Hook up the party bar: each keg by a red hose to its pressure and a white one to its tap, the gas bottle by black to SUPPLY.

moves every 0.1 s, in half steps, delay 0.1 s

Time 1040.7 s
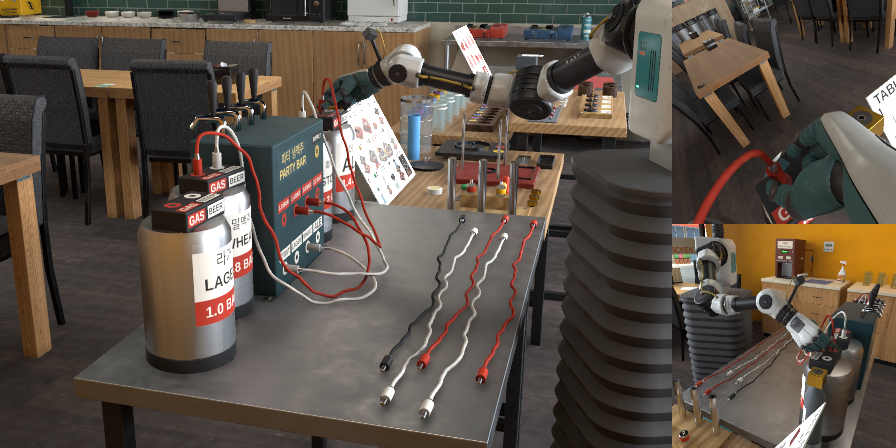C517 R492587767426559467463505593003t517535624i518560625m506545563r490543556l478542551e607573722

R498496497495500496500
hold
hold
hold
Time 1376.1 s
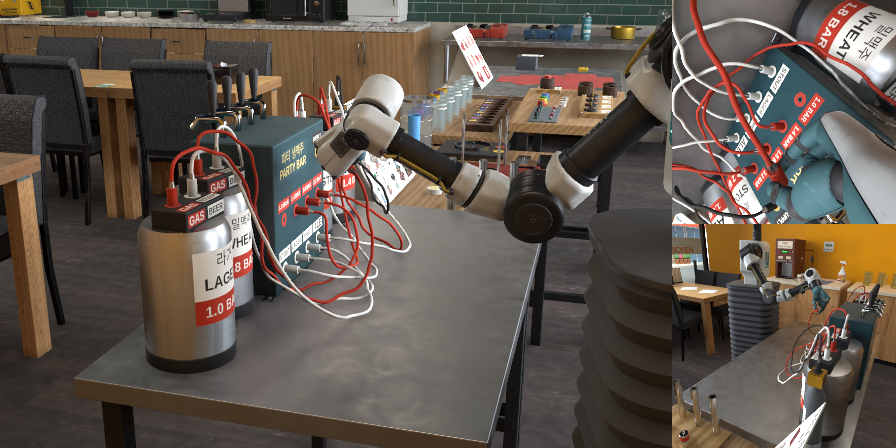C517 R500599643507538592427565479003t515534624i516560625m507545563r490543556l478542551e577598580

R450570469495454475500t502516495i503484494
R452570467495454475500t502517494i503482493
R460570469496452476500
R464564471494452477500
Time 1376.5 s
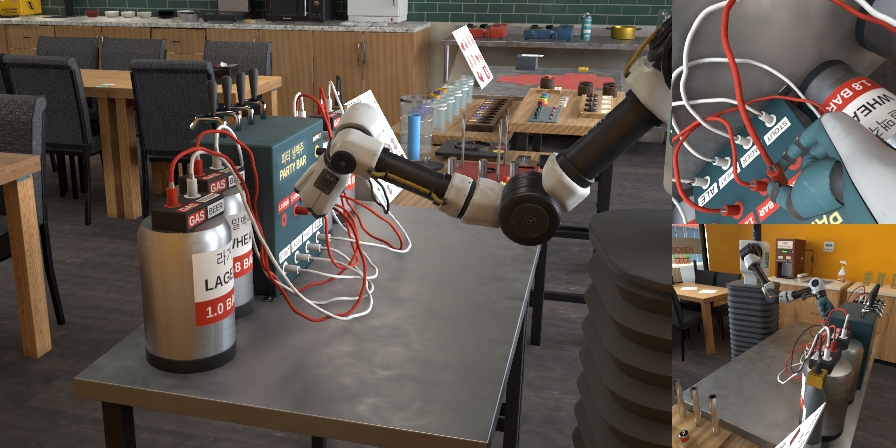C517 R488615637483541589452576456003t515535624i516560625m507545563r490543556l478542551e574597577

R473550477497456478500r499501499
R481530486499462481500
R493516493500472486500
R499500498501482490500t502515495i503484494
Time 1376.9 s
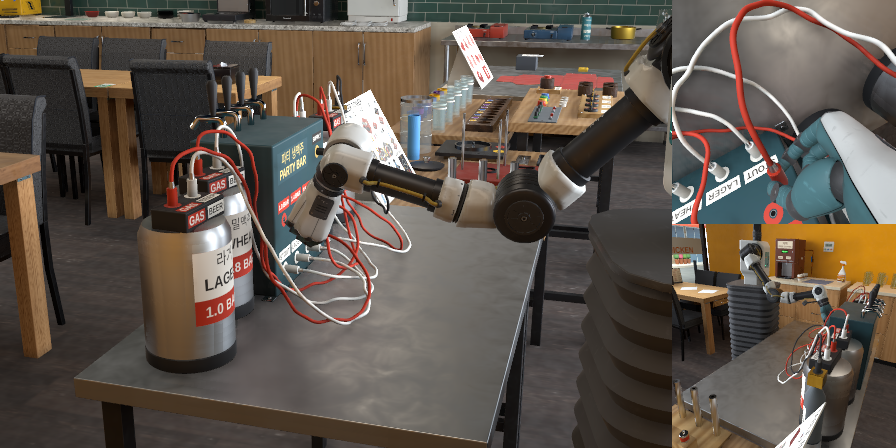C517 R483624634466546582477580445003t515535624i516560625m507545563r489543556l478542551e572595576

Rt501509497i502489496
R502494499499498498500t500506498i501492497m500501499
hold
Ri501493498
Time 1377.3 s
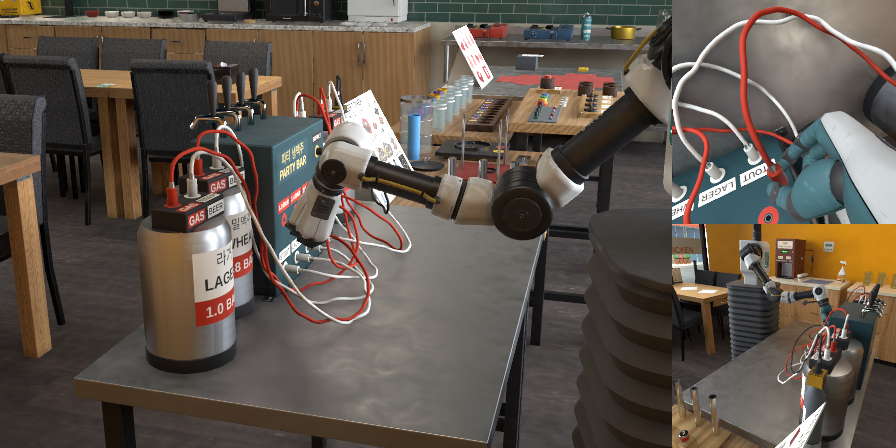C517 R483624634464547580482581444004t515533624i516560625m507546562r489543556l478542551e571595577

R503496501t501508498
R503492512502500499500
R504488524
R502486532499500498500
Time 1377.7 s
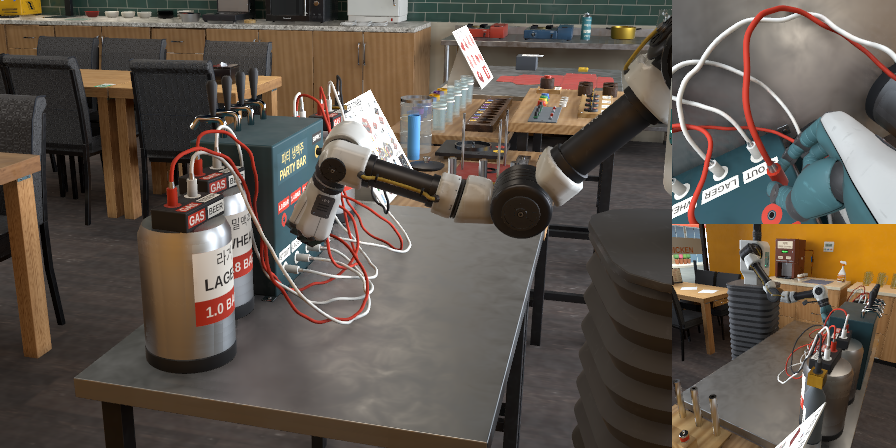C517 R483623637464547581482581445004t516534624i516560625m507546562r489543556l478542551e571594579

R500488536
R493488529
R490492517
R488492508
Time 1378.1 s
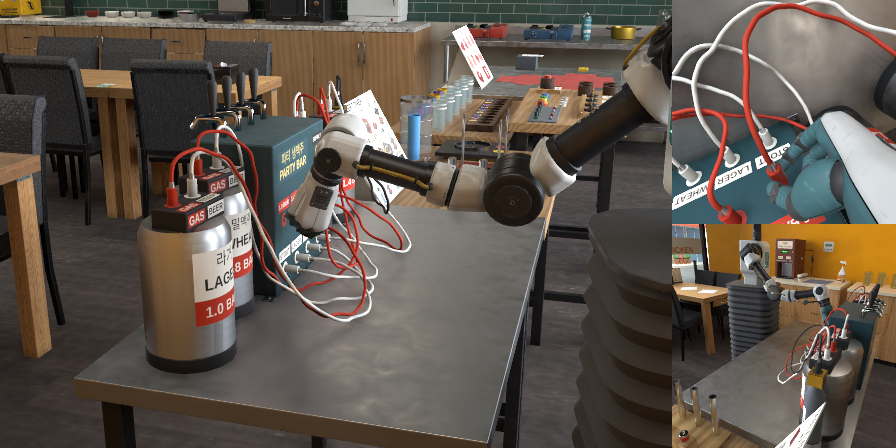C517 R481622643464548580482581444004t516534624i516560625m507546562r489543556l478542551e568589582

R489494502
R488494501502500499500
R491496501
R493496500t499507498i501491497
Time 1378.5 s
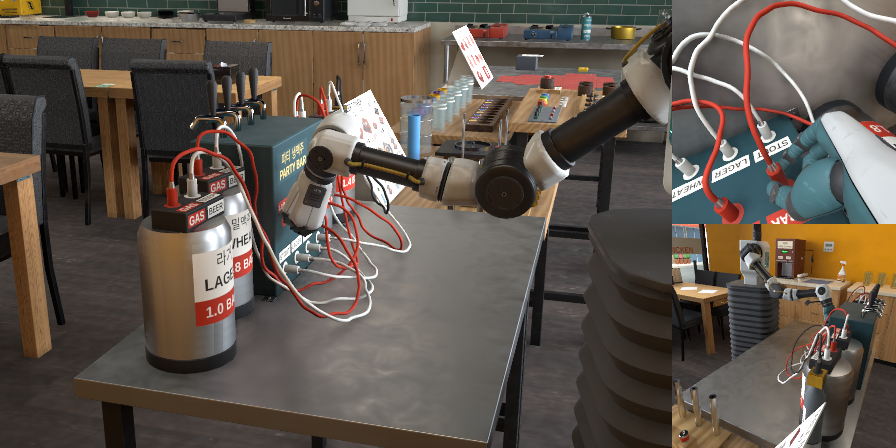C517 R479622644465548580483581444004t516534624i516560625m507546562r489543556l478542551e565586582

R497496499
hold
hold
hold
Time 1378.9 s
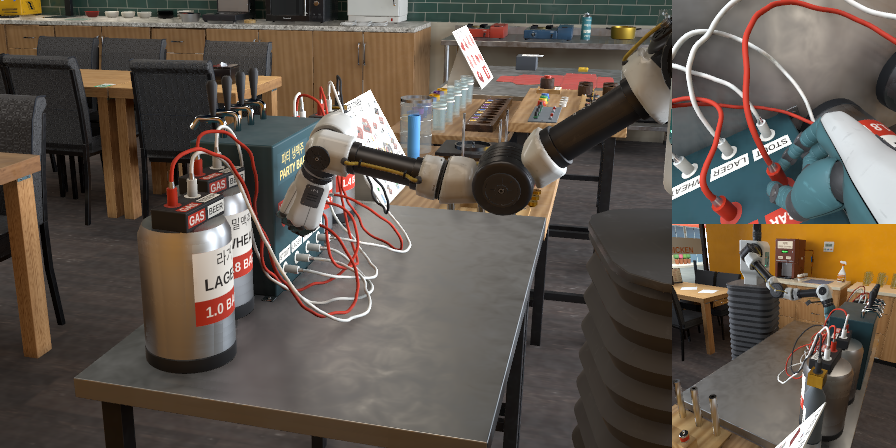C517 R478622644465548580483581444004t516534624i516560625m507546562r489543556l478542551e565586582

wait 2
R499494498t500511497i502488496
Rt500513496i502486495
Rt500514495i503485494
R499494498t500516494i503483493
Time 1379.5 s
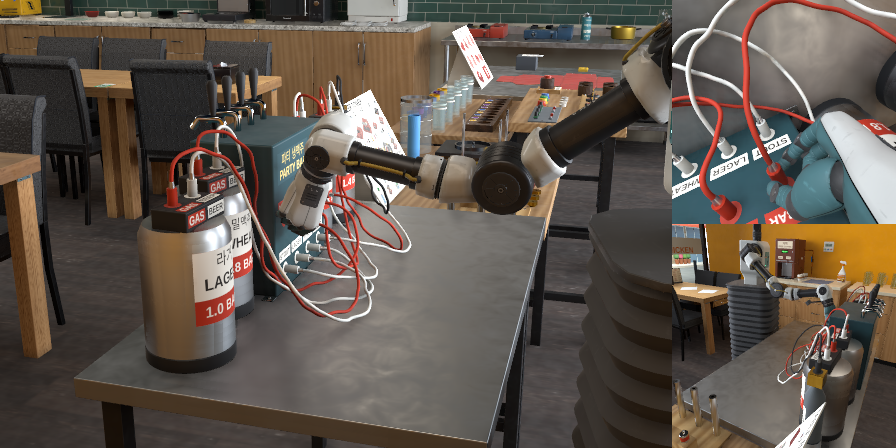C517 R478622644465548580483581444003t516534624i516560625m507546562r489543556l478542551e565586582

Rt500517494i503482493
R499494498
R497494499500500500500
R496494501499500498500
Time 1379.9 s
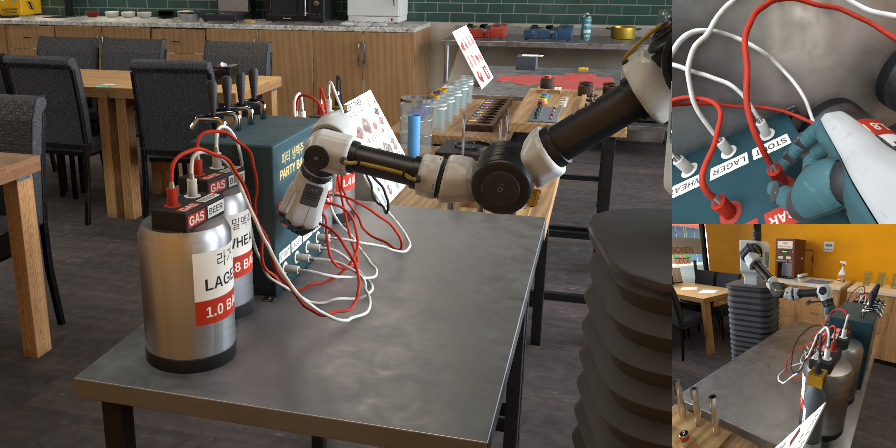C517 R478622644465548580483581444003t516535624i516560625m507546562r489543556l478542551e564585582

R494494502499498498500
R491494501
R489494502500498500500
R489494502499498498500
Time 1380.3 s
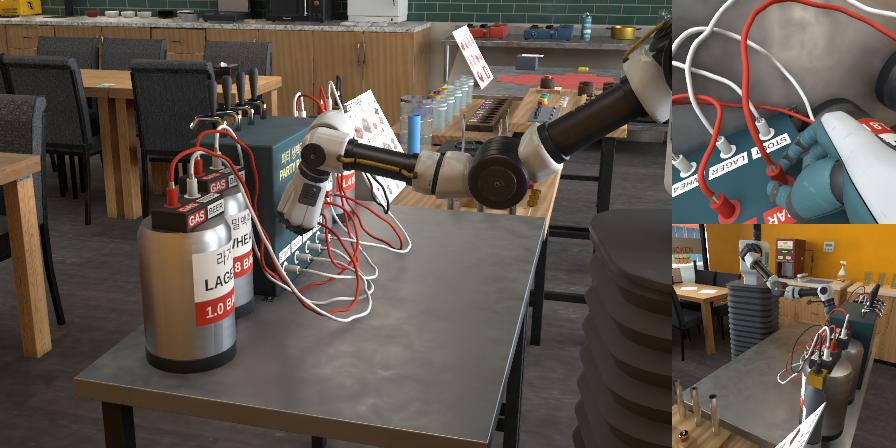C517 R477622645465549580485581443003t516535624i516560625m507546562r489543556l478542551e562583582

R493494500
hold
R499494498502500503500
R503496498503502505500
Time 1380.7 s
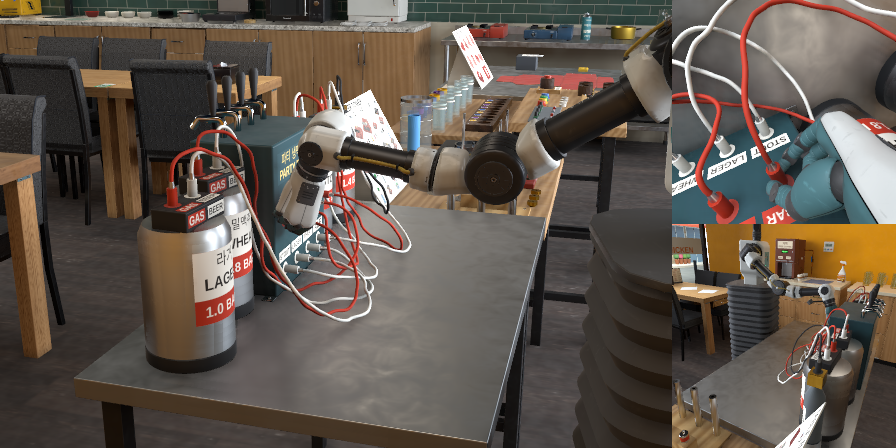C517 R477622645465549580485581443003t516535624i516560625m507546562r489543556l478542551e562582582

R503496498
hold
hold
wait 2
Rt499508497i501491497
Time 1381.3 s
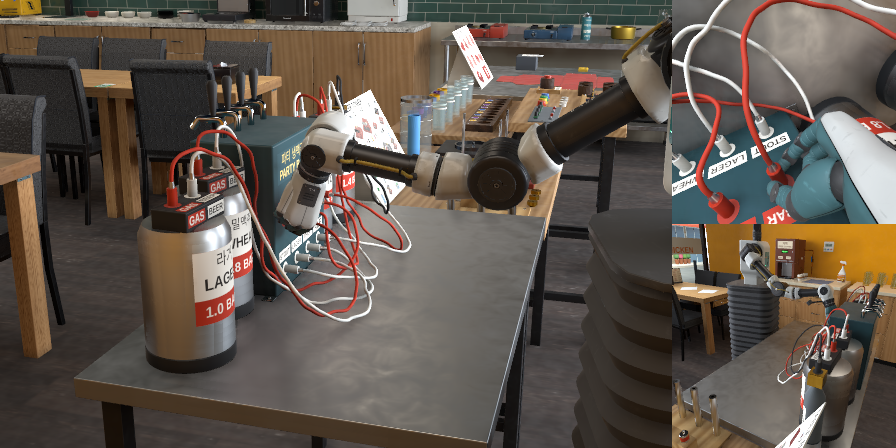C517 R477622645465548580484581444005t516533624i516561625m507546562r489543556l478542551e563584582

R501496497t501500500i500499500
Rt500498500i500502500
hold
R502496499
hold
R509496496499496503500
R524498493503490508500
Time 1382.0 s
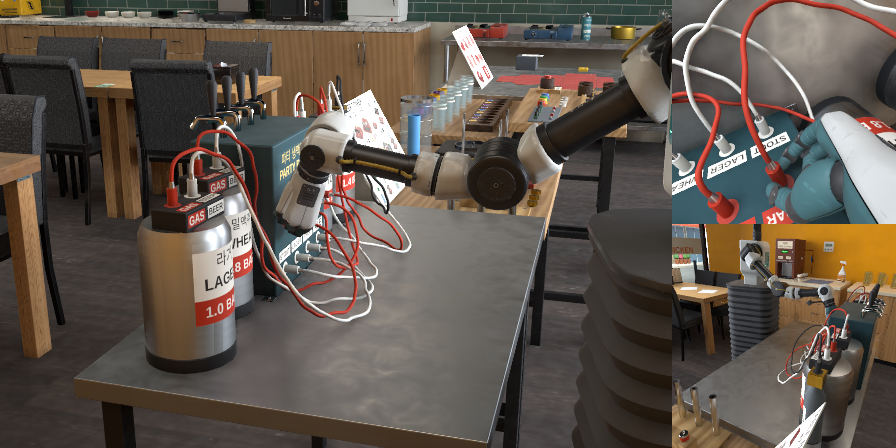C517 R477622645464548580484581444007t516532624i516562625m507546562r489543556l478542551e564585582

R535500491504484509500
R537500490503484512500
R526498492501488509500
R511498495502494503500t500498500m500500502r500499502l500499501
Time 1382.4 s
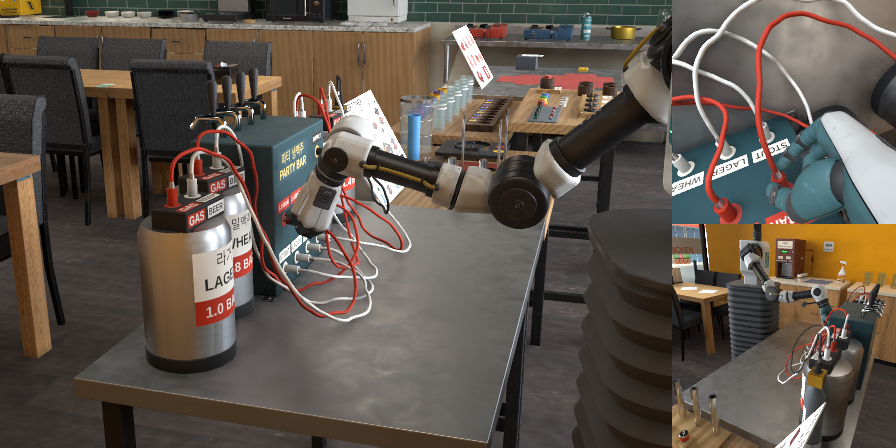C517 R483622643453544577484581444007t516532624i516562625m507546562r489543556l478542551e576595585

Ri500501500m500500504r500498503l501498503
Rt499498500m500499505r500498507l501498506
Rm499498508r500500504l500499504
R503496498m499499504r500500502l500500502
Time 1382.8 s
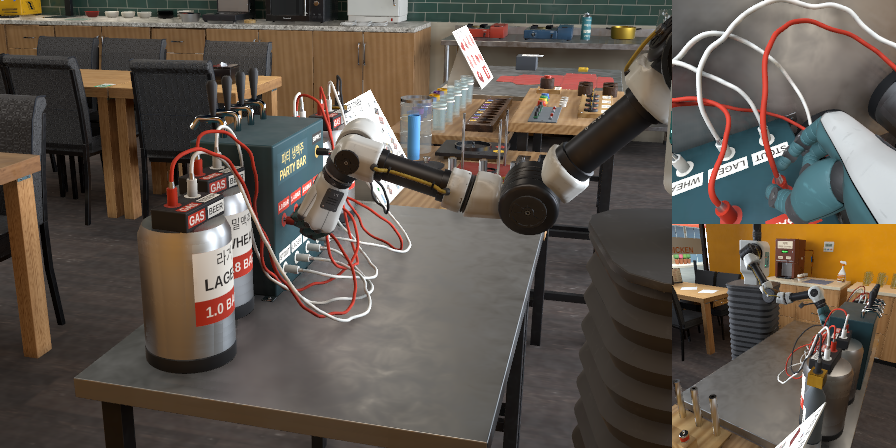C517 R483622643451543576484581444009t515530624i516563625m507545567r490541561l478540555e576595585

Rm500500502r500500502l500500502
R503498501i499500501m500500502
R503502501t500504501i500498501m500500504r500499504l501499503
Ri500496500m500500504
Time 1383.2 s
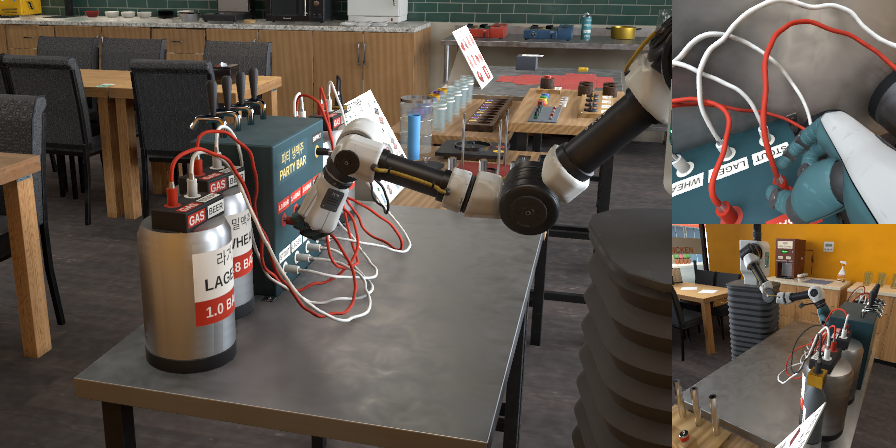C517 R483623643451543576484581444008t515530624i515564626m506544571r490541563l478540558e576595585

Rt500504500i501494500
Rt500506500i501494500
Rt500506500i501495500
Rt500505500i500494500
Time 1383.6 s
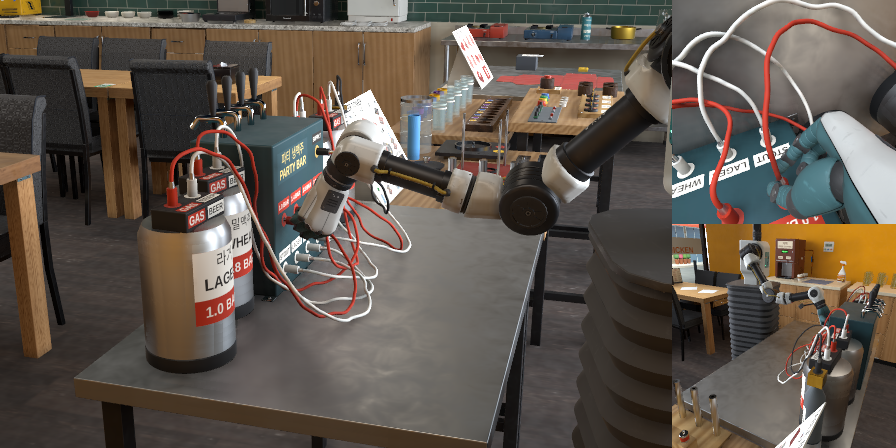C517 R483623643451543576484581444000t515536625i516557626m506544574r490540566l478539560e577595585

Rt500502499i500497499
Rt500509497i501490497m500500499r500500499l500500499
Rt501516495i503484494m500500497r500500497l501500497
Rt502520494i504481493
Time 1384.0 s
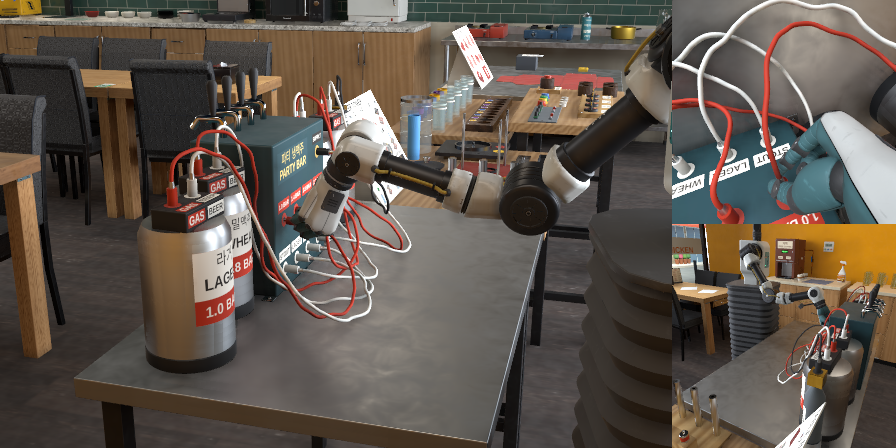C517 R483623643451543576484581444000t515537625i516556626m506544574r490540565l478539559e577595585

Rm500500497r500500497l501501497
R499494498t501519493i501481492m500500497r500500497l501501497
R499492498t498519492i495482492m500500497
Rm500500497r500500497l500500498
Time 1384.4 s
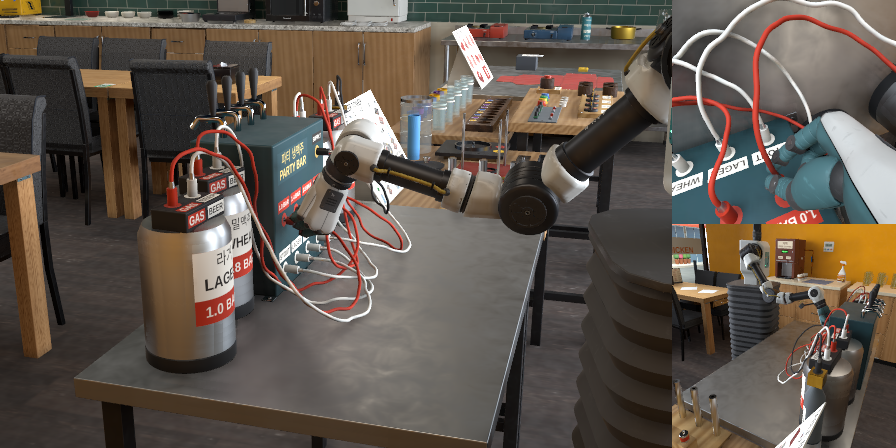C517 R482622643451543576484581444000t521539625i529551626m506544569r490540561l479540555e576595585

Ri491486494m500500497l500500498
R496494498m500500497r500501497l500500498
R488492501i494484493m500500497l500501498
R482490502i499482492m500500497r500501498
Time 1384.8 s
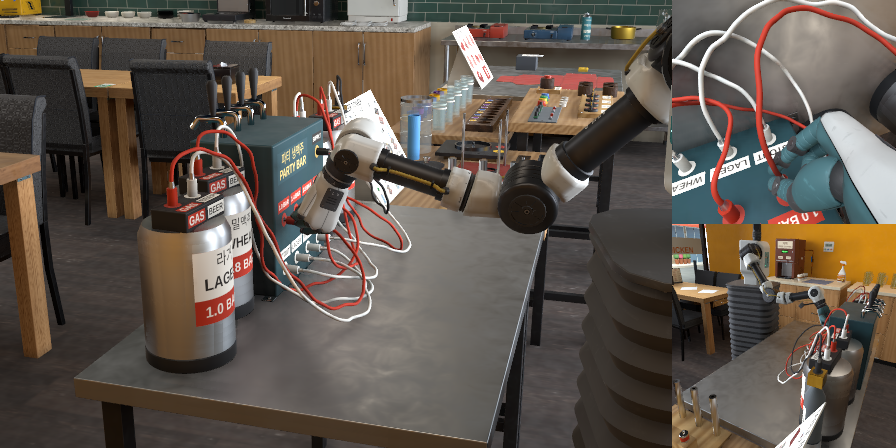C517 R483622644452543576484581444000t515540624i520553626m506544566r490541558l479540553e575594585

R479490505m500501498r500501498l500501499
R475490505m500501498l500501499
R475490505r500501499
hold
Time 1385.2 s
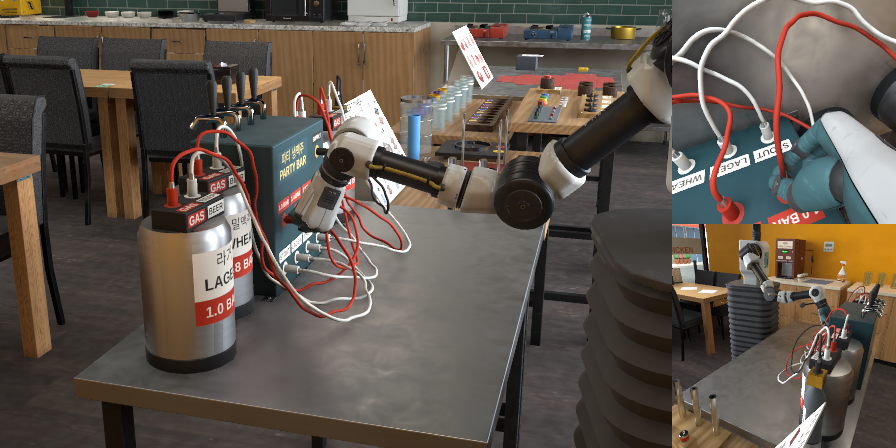C517 R482622644453544576485581444000t517541624i517550624m506545563r490542556l478541551e573592585

R478486503
hold
hold
hold
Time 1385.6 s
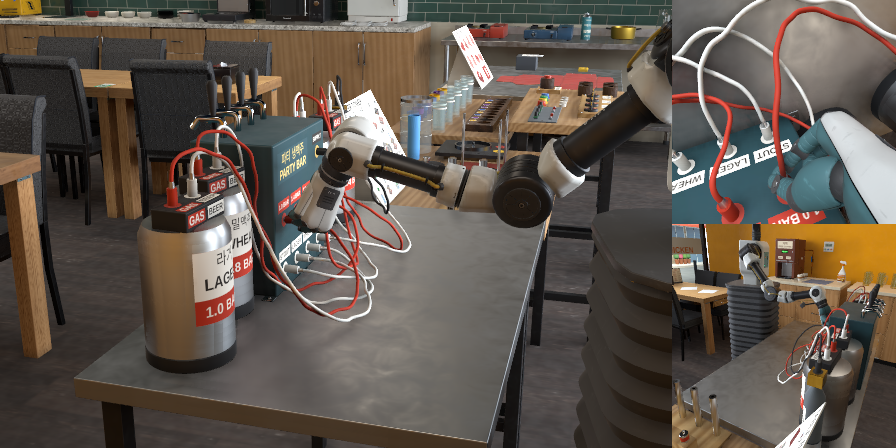C517 R482622644453544576485581444000t517541624i517549624m506545562r490542556l478541551e573592585

hold
hold
R474486501
R470486498
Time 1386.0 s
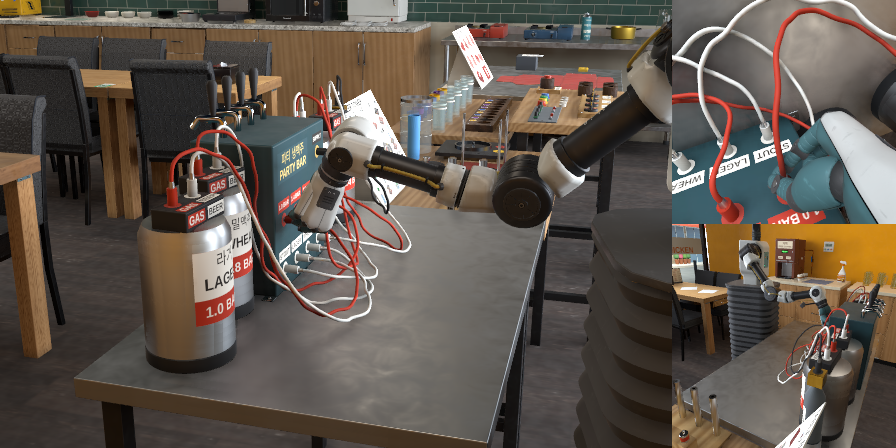C517 R482622644453544576485581444000t518541624i517549624m506545562r490542556l478541551e573592585

R467484498
R467484501
hold
hold
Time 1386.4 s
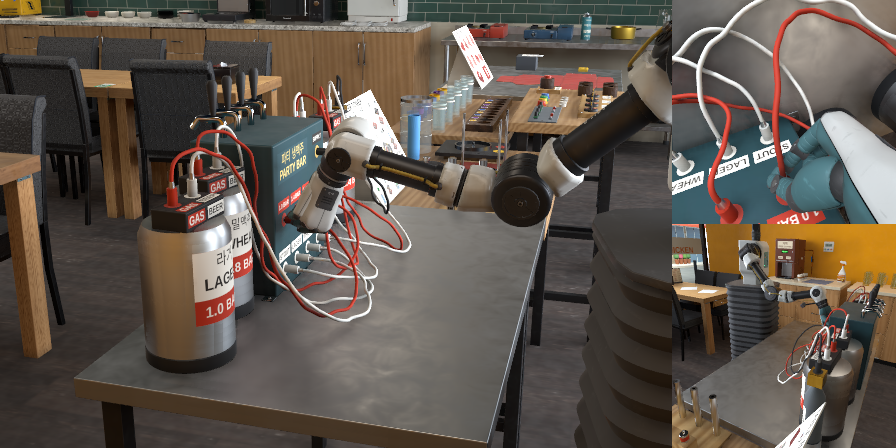C517 R481623644453544576486581444000t519541624i518548624m506545562r490542556l478541551e572591584

R464482500
R461482500
R460482501
Ri502488495r500501500
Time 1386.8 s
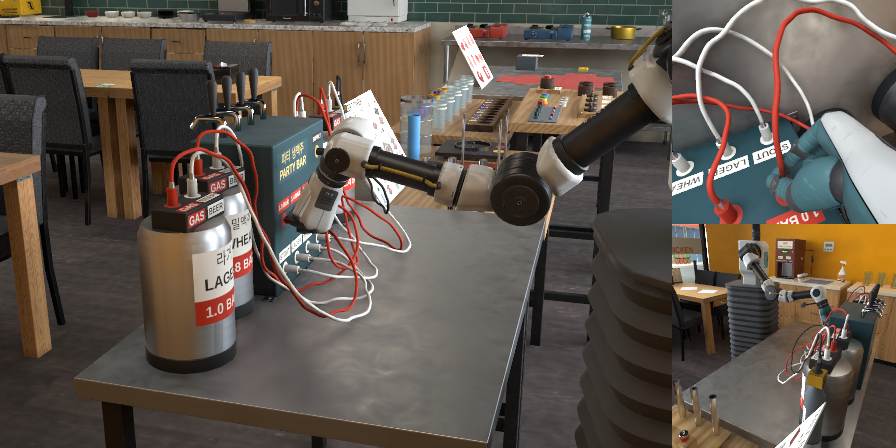C517 R481623644454545576486581444000t520540624i518547624m506545562r490542556l478541551e571591584

R461480502
R461478502i502489495
hold
hold
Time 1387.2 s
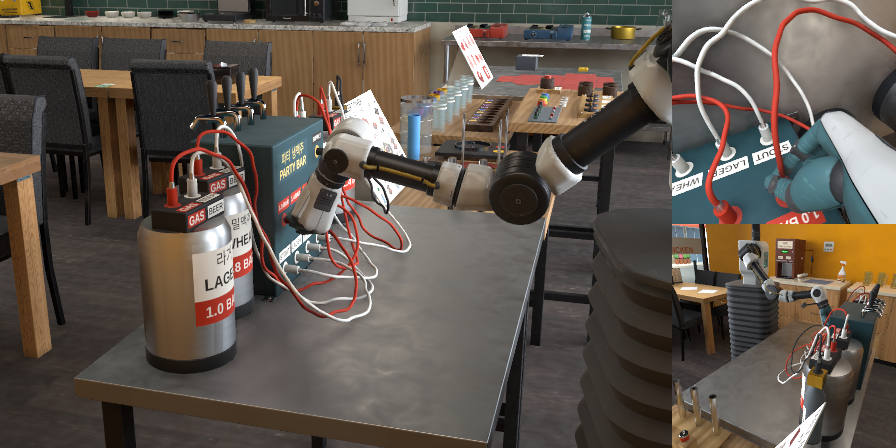C517 R481623644454545576486581444000t521538625i518547624m506545562r490543556l478541551e570591584

hold
hold
R464478500
R466480496
